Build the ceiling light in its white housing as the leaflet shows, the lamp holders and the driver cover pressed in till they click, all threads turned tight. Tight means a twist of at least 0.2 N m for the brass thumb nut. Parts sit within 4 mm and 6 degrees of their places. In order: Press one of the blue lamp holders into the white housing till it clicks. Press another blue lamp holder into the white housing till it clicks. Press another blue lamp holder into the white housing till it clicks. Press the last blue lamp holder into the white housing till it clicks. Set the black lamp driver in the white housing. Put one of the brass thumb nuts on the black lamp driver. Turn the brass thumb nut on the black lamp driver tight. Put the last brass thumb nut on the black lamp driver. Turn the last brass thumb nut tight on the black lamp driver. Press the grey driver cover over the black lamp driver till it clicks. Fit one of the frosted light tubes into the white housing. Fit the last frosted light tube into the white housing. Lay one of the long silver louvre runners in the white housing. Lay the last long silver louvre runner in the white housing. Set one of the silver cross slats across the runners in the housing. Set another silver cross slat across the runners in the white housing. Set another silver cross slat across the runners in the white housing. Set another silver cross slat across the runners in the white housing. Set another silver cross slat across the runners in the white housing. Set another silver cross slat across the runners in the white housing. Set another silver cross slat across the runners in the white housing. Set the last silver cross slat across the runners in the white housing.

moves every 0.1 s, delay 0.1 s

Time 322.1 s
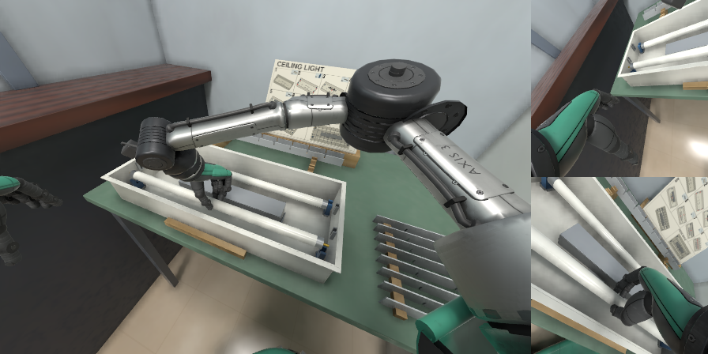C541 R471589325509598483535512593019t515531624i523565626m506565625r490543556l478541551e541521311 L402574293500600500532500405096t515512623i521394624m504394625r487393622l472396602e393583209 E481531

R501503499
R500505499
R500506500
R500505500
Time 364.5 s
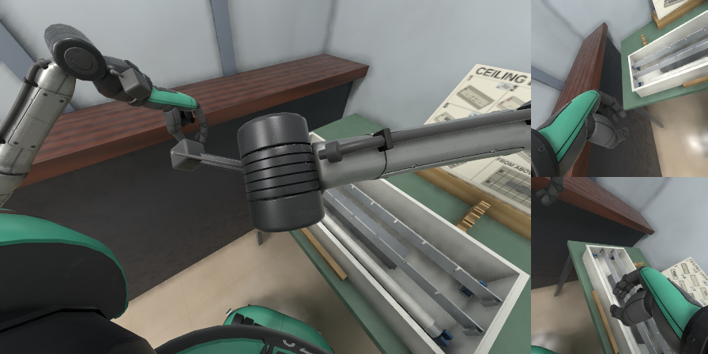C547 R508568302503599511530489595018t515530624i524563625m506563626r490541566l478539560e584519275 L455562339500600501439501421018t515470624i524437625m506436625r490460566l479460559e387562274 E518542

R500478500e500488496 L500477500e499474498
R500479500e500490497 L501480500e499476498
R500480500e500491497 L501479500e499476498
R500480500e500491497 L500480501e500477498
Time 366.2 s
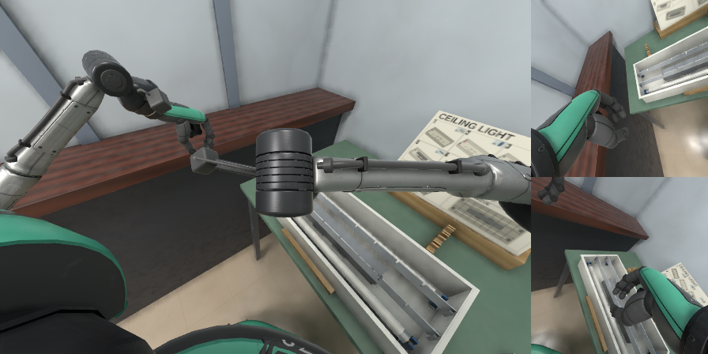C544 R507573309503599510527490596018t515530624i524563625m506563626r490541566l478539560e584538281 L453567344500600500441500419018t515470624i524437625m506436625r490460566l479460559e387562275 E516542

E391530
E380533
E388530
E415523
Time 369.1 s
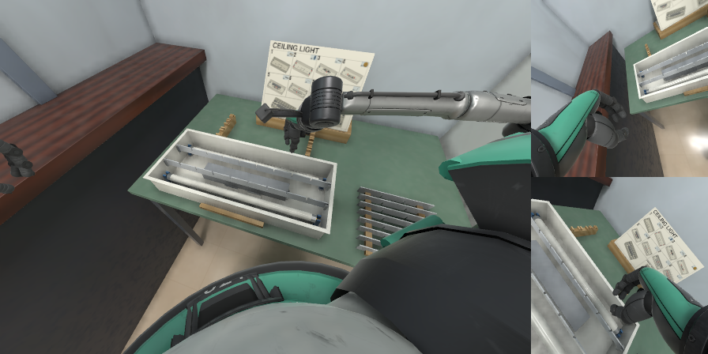C554 R524591345500600502493498600015t515531625i524562625m506561625r490541566l479539560e609536297 L391563292500600500504500400018t515470624i524437625m506436625r490460566l479460559e382559196 E478553

R552517509500507500500
R552517506500506500500
R553517504501506500500
R553518501501506500500
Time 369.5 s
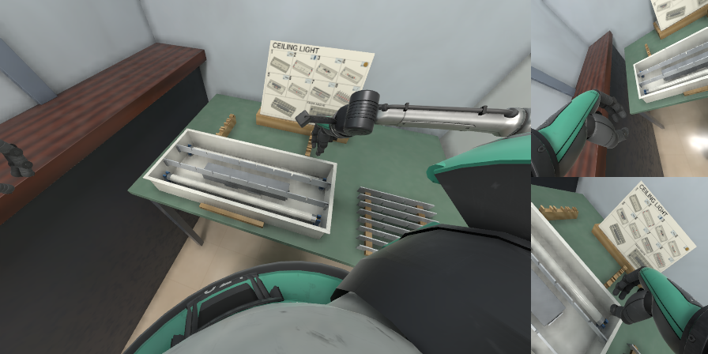C554 R546599348500600502502498600015t515531625i524562625m506561625r490541566l479539560e619532281 L391563292500600500504500400018t515470624i524437625m506436625r490460566l479460559e382559196 E478553

R552519498501506500500e512491463
R552519496501506500500
R552519494501506500500
R552519492501506500500
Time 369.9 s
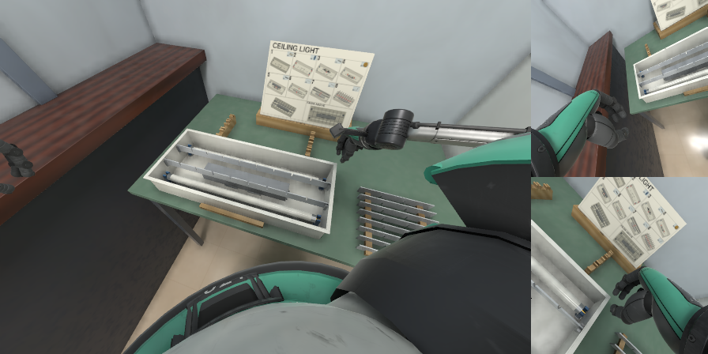C554 R568607347500600504510496599015t515531625i524562625m506561625r490541566l479539560e623527266 L391563292500600500504500400018t515470624i524437625m506436625r490460566l479460559e382559196 E478553

R551519490501506500500
R550519488501506500500
R550520486501506500500e501494474
R550520485502506500500
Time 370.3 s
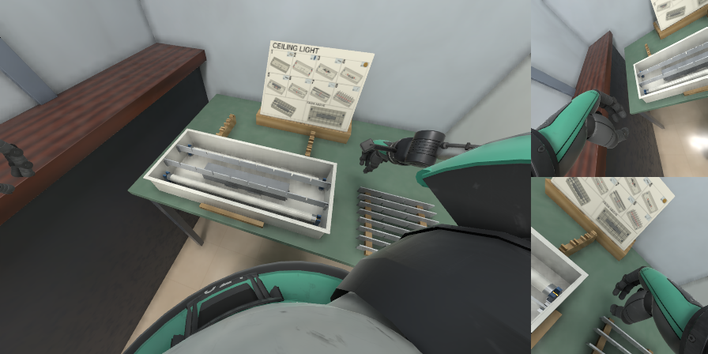C554 R590615343500600505519495598015t515531625i524562625m506562625r490541566l479539560e624523255 L391563292500600500504500400018t515470624i524437625m506436625r490460566l479460559e382559196 E478553

R549520484502506499500
R548520483501505499500
R546519482501504500500
R543518483501504500500
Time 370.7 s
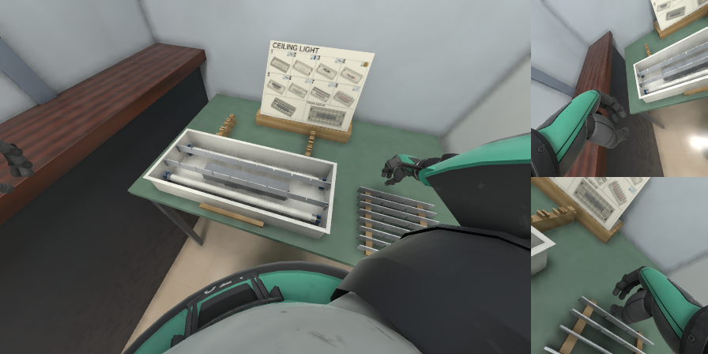C554 R610624336501600507526493596015t515531625i524562625m506562625r490541566l479539560e624523247 L391563292500600500504500400018t515470624i524437625m506436625r490460566l479460559e382559196 E478553

R532513487501504499500
R521509492
R510504496
hold
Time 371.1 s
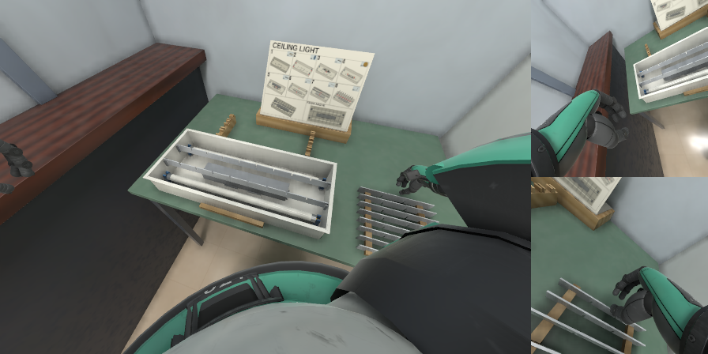C554 R620628332502600508529492595015t515531625i524562625m506562625r490541566l479539560e623525244 L391563292500600500504500400018t515470624i524437625m506436625r490460566l479460559e382559196 E478553

hold
hold
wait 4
R499499501
hold
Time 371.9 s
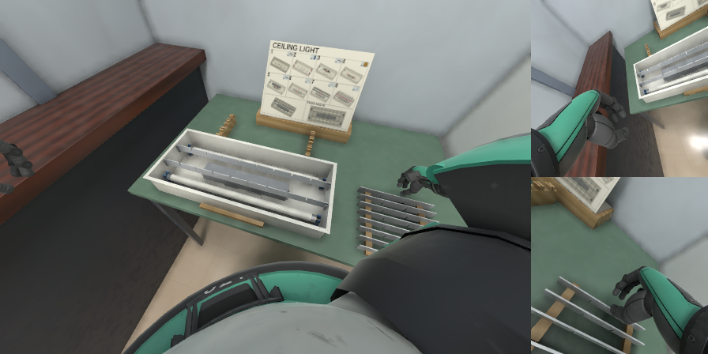C554 R620628332502600508529492595015t515531625i524562625m506562625r490541566l479539560e623525244 L391563292500600500504500400018t515470624i524437625m506436625r490460566l479460559e382559196 E478553

R500500500
hold
hold
R500502500
R500506500500501500500
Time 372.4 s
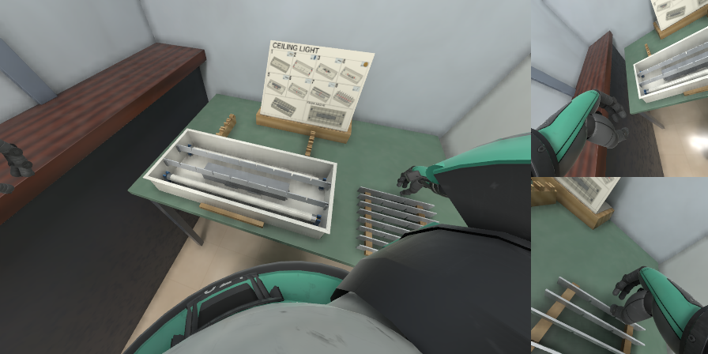C554 R620628332502600508529492595015t515531625i524562625m506562625r490541566l479539560e623525244 L391563292500600500504500400018t515470624i524437625m506436625r490460566l479460559e382559196 E478553

R501512500
R502516499
R502518500
R501518500
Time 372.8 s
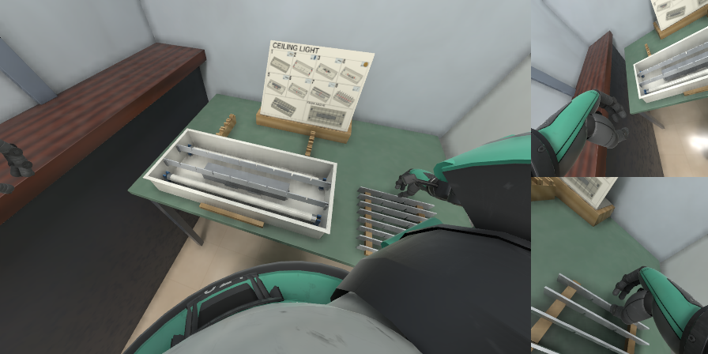C554 R620634332502600508530492595015t515531625i524562625m506562625r490541566l479539560e624530245 L391563292500600500504500400018t515470624i524437625m506436625r490460566l479460559e382559196 E478553

R501516500
R500512500
R500508500
R500505500
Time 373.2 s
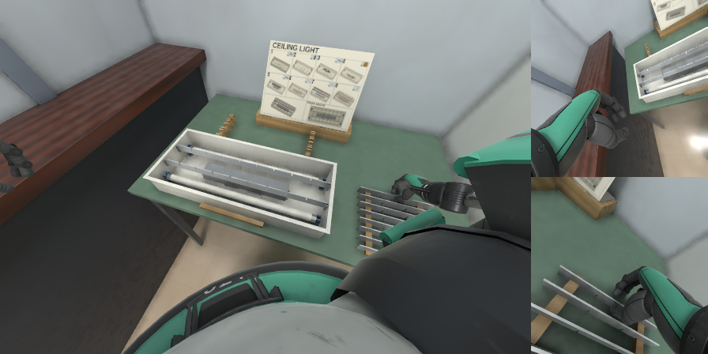C554 R620640332502600508530492595015t515531625i524562625m506562625r490541566l479539560e624534246 L391563292500600500504500400018t515470624i524437625m506436625r490460566l479460559e382559196 E478553

hold
hold
hold
Rt500507499i500496500m500496500
hold
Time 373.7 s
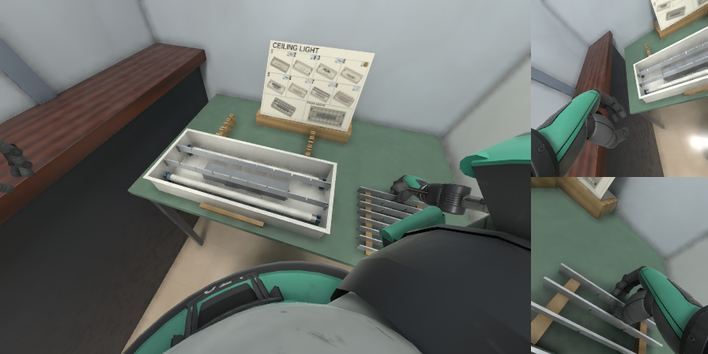C554 R621641332502600508530492595013t515533625i524561625m506561625r490541566l479539560e624535247 L391563292500600500504500400018t515470624i524437625m506436625r490460566l479460559e382559196 E478553

Rt500506500i500496500m500496500
Rt500504500i500496500m500496500
Rt500503500i500496500m500496500
Ri500496500m500496500
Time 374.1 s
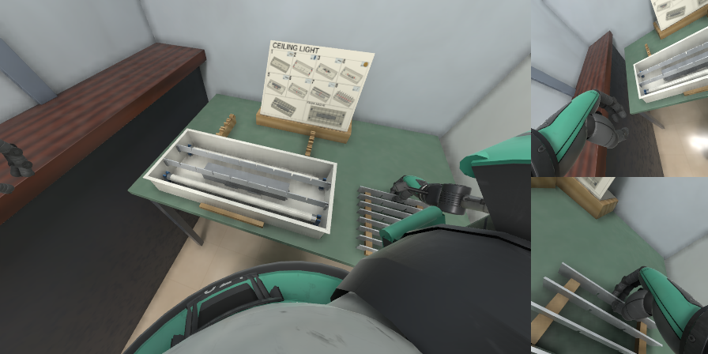C554 R621641332502600508530492595002t515539624i524556625m506555625r490541566l479539560e624535246 L391563292500600500504500400018t515470624i524437625m506436625r490460566l479460559e382559196 E478553

Rt500499500i500495500m500498500
Rt501507498i499497499m500497499
Rt503524489i497491495m499490494r500500498l500500498
Rt505538479i496484492m499484490r500500497l501500497
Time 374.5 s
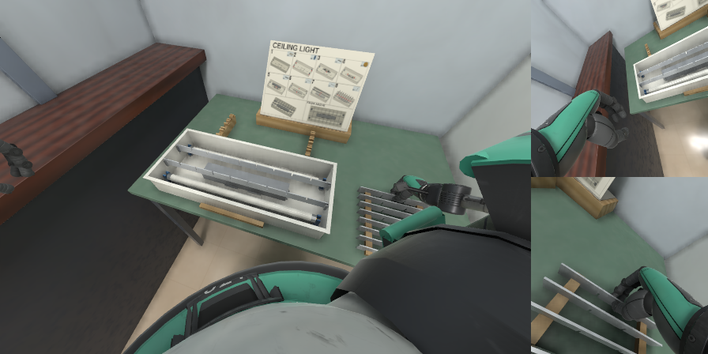C554 R621641332502600508530492595000t515540624i523553625m506554625r490541566l479539559e624535246 L391563292500600500504500400018t515470624i524437625m506436625r490460566l479460559e382559196 E478553

R500497500t506540475i496481490m499481488
R500492501t506539476r500500497l501501497
R497483502500499500500t506538477i495481490r500500497
R491473504500498500500l500500498
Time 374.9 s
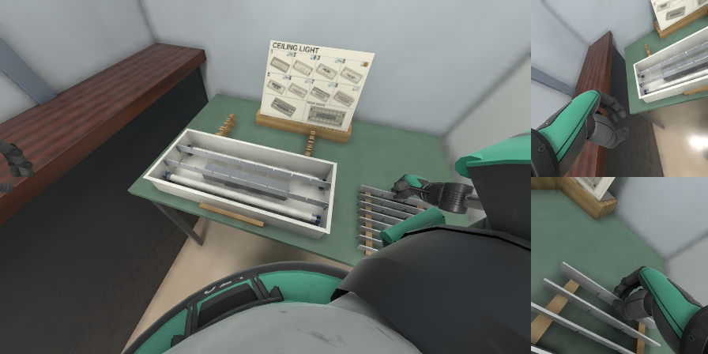C554 R620637333502600508529492595000t515542623i523553625m506553625r490540562l479540556e624532246 L391563292500600500504500400018t515470624i524437625m506436625r490460566l479460559e382559196 E478553

R483464508500496500500i496480490r500500497l500500498
R475459511500494500500
R470458514500493501500r500501497l500501498
R467459515500492501500
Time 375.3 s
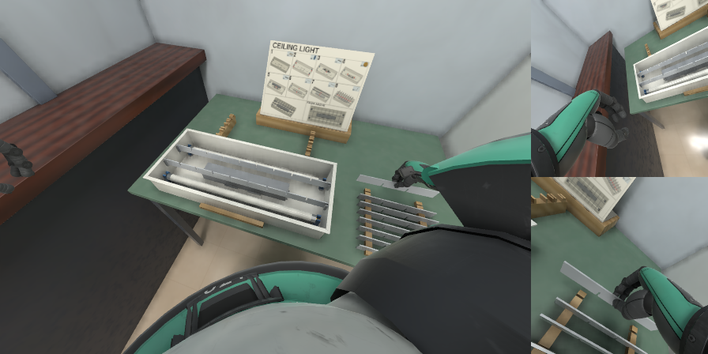C554 R611621337502600508522492597000t515542623i523554625m506553625r490541559l479540553e623521246 L391563292500600500504500400018t515470624i524437625m506436625r490460566l479460559e382559196 E478553

R463465517500491500500
R458474518500490500500r500501498l500501498e499493513
R454484520500488500500
R451491521500486500500
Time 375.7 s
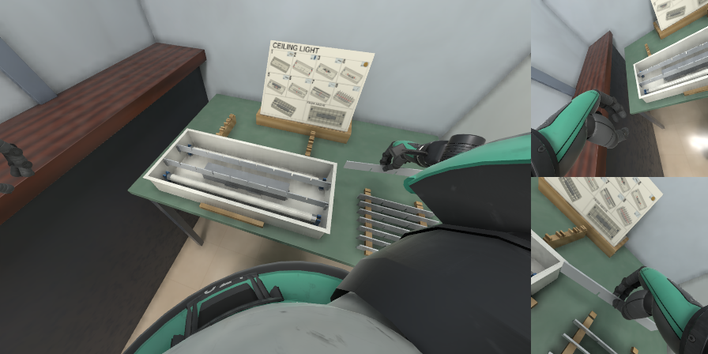C554 R594610344501600508508492599000t515542623i523554625m506553625r490542557l478541551e623516252 L391563292500600500504500400018t515470624i524437625m506436625r490460566l479460559e382559196 E478553

R448495521500485501500r500501499
R447496520500485501500
R447495519500485501500
R447495519500485500500
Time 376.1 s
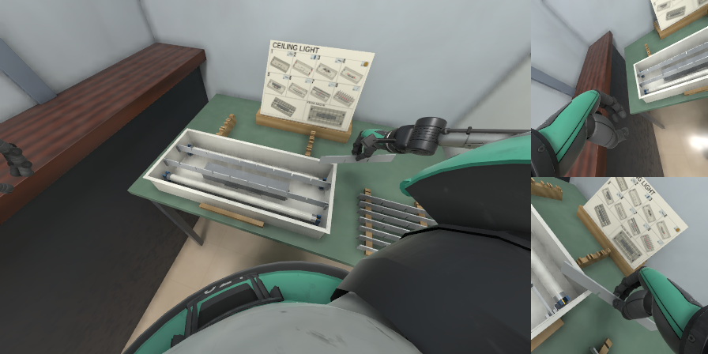C554 R572608352499600508486492599000t515542623i523554625m506553625r490543556l478542551e622521265 L391563292500600500504500400018t515470624i524437625m506436625r490460566l479460559e382559196 E478553

R447496518500485500500
R447497517500485500500
R446497516501485501500
R445497515501485501500
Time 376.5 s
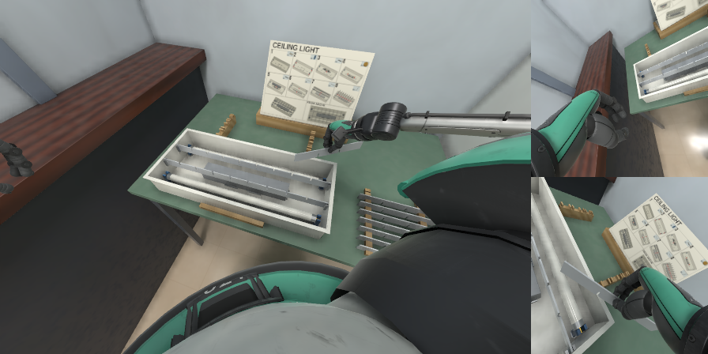C554 R549606359497600507465492593000t515542623i523554625m506553625r490543556l478542551e619530280 L391563292500600500504500400018t515470624i524437625m506436625r490460566l479460559e382559196 E478553

R446497514500485500500
R445497512500485500500t505537478
R445498511501486500500
R445499511501486501500e473519534
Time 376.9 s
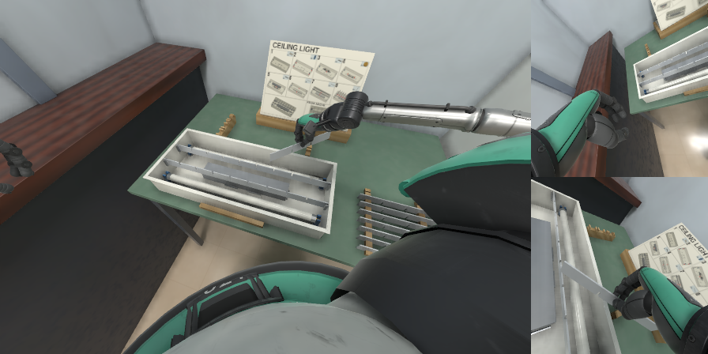C554 R526605364496600506446492584000t515542623i523554625m506553625r490543556l478542551e611540295 L391563292500600500504500400018t515470624i524437625m506436625r490460566l479460559e382559196 E478553

R445499510500487501500
R444499509500487500500
R444500507500487500500
R444500507501487501500
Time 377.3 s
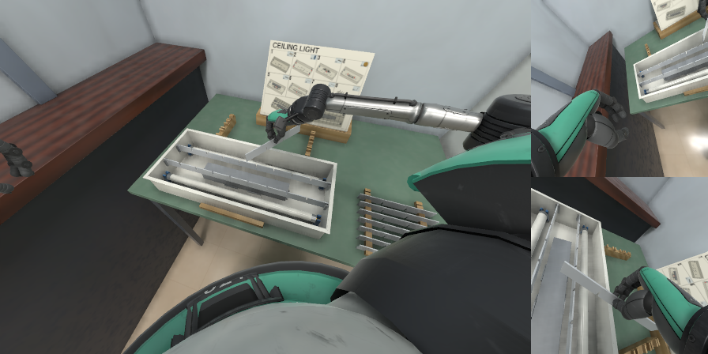C554 R502606368495600505431493572000t515542623i523554625m506553625r490543556l478542551e596547308 L391563292500600500504500400018t515470624i524437625m506436625r490460566l479460559e382559196 E478553

R444500506501488501500
R444501504501488500500
R444501503501489500500e455507520
R444502502501489501500e454505517
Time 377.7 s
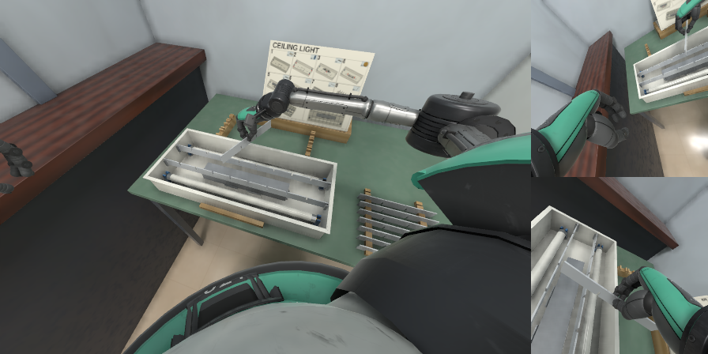C554 R479606369494600504419493558000t515542623i523554625m506553625r490543556l478542551e578552318 L391563292500600500504500400018t515470624i524437625m506436625r490460566l479460559e382559196 E478553

R444502501501489501500
R444503499500490500500
R444503498500490500500
R445504497501490501500
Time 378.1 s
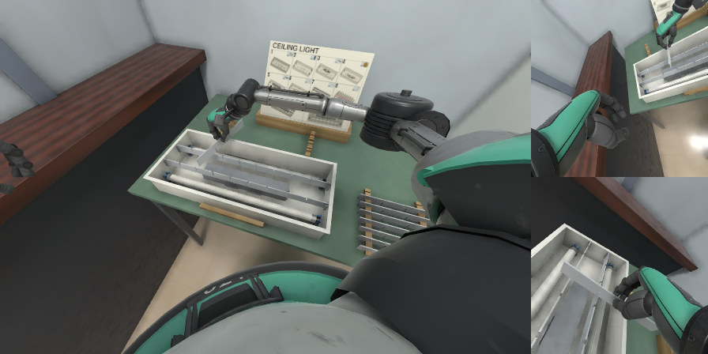C554 R455608369494600503411493545000t515542623i523554625m506553625r490543556l478542551e556555322 L391563292500600500504500400018t515470624i524437625m506436625r490460566l479460559e382559196 E478553

R445505495501491501500
R445505492501492501500
R449506491501493501500
R457510492501494501500
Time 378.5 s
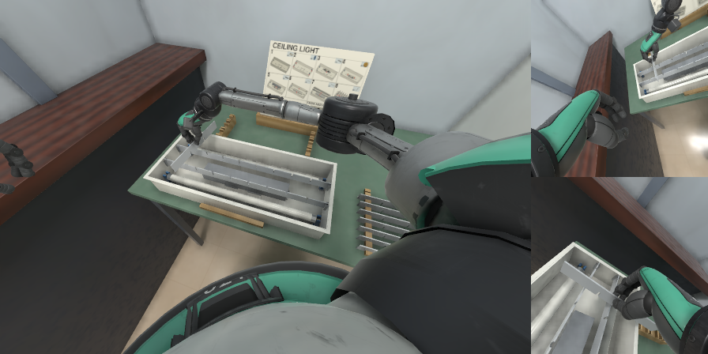C554 R432610366493600502406492533000t515542623i523554625m506553625r490543556l478542551e533556320 L391563292500600500504500400018t515470624i524437625m506436625r490460566l479460559e382559196 E478553

R469511495501496501500
R483511497501498500500
R494508499
hold
